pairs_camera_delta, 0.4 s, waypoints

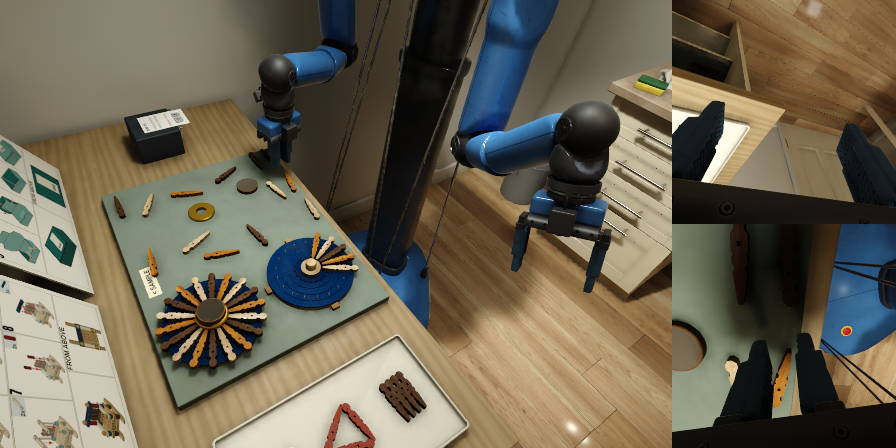R -139 -161 1025, -7 70 71, 68 -49 55, 23. L 341 75 651, -2 93 38, 80 24 -55, 94. Base. Camera 693, 8 -69 -72

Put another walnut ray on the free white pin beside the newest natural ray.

R: position x=-21 y=-17 z=+31 rotation rx=-0.2 ry=+4.3 rz=+5.2 | L: position x=+0 y=+0 z=+0 | base forward=+0 left=+0 turn_left=+0.0
